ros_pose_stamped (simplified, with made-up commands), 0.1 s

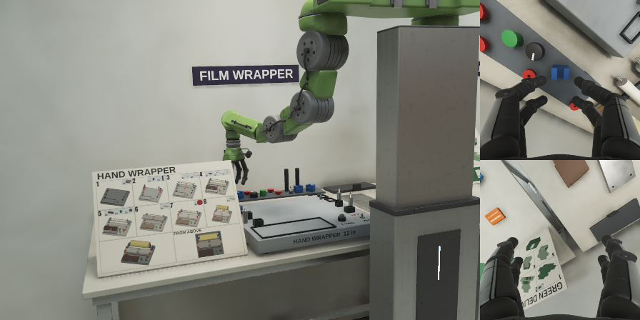R 498 -491 314, 0 0 -100, 56 83 0, 126, tips 18 -74 147, 18 74 147, -18 74 147, -18 -74 147. L 574 340 115, 0 0 -100, -54 84 0, 42, tips 18 29 147, 18 -29 147, -18 -29 147, -18 29 147. Base. Camera -983 779 462, 95 -28 -15, -29 -96 -4
right_pose: {position: {x: 0.4982, y: -0.4907, z: 0.3138}, orientation: {x: -0.295, y: -0.955, z: 0.001, w: 0.002}}
right_gripper: {position: 0.1261}
right_thumb: {thumb_x: 0.0184, thumb_y: -0.0738, thumb_z: 0.1467}
right_index: {index_x: 0.0184, index_y: 0.0737, index_z: 0.1467}
right_middle: {middle_x: -0.0184, middle_y: 0.0737, middle_z: 0.1467}
right_ring: {ring_x: -0.0184, ring_y: -0.0736, ring_z: 0.1467}
left_pose: {position: {x: 0.5741, y: 0.3405, z: 0.1148}, orientation: {x: -0.281, y: 0.960, z: 0.001, w: 0.001}}
left_gripper: {position: 0.0424}
left_thumb: {thumb_x: 0.0184, thumb_y: 0.0292, thumb_z: 0.1470}
left_index: {index_x: 0.0184, index_y: -0.0292, index_z: 0.1470}
left_middle: {middle_x: -0.0184, middle_y: -0.0289, middle_z: 0.1465}
left_ring: {ring_x: -0.0184, ring_y: 0.0288, ring_z: 0.1466}
base: {forward: 0.0000, left: 0.0000, turn_left: 0.000}

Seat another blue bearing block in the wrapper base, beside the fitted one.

right_pose: {position: {x: 0.4979, y: -0.4907, z: 0.3139}, orientation: {x: -0.295, y: -0.955, z: 0.001, w: 0.002}}
left_pose: {position: {x: 0.5731, y: 0.3404, z: 0.1001}, orientation: {x: -0.277, y: 0.961, z: 0.001, w: 0.001}}
left_gripper: {position: 0.0426}
left_thumb: {thumb_x: 0.0184, thumb_y: 0.0293, thumb_z: 0.1470}
left_index: {index_x: 0.0184, index_y: -0.0294, index_z: 0.1470}
left_middle: {middle_x: -0.0184, middle_y: -0.0290, middle_z: 0.1465}
left_ring: {ring_x: -0.0184, ring_y: 0.0290, ring_z: 0.1466}
base: {forward: -0.0002, left: 0.0000, turn_left: 0.000}
